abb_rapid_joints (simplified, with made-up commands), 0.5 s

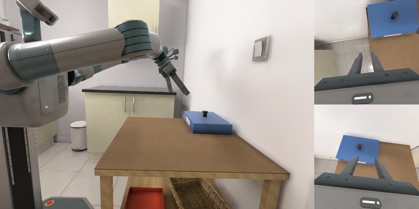R joints 106 -4 -90 80 -115 88 -94, 716 152 197, 64 -1 -77, -2 -100 0, 64. L joints 125 54 -115 98 100 -79 40, 658 379 182, 28 0 -96, 0 -100 0, 32. Torso joints 550. Base. Camera 553 -689 278, 2 98 -18, 100 -1 4
T_ROB_R: MoveAbsJ [105.5,-3.8,-89.9,80.1,-114.6,88.1,-94.4], v10, fine, tool0;
T_ROB_R: g_MoveTo 64.0;
T_ROB_L: MoveAbsJ [125.3,54.0,-115.2,97.9,99.9,-79.0,40.4], v10, fine, tool0;
T_ROB_L: g_MoveTo 32.2;
Set_torso [550.1];
Set_base [0.0,0.0,0.0];

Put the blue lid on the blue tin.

Stop;
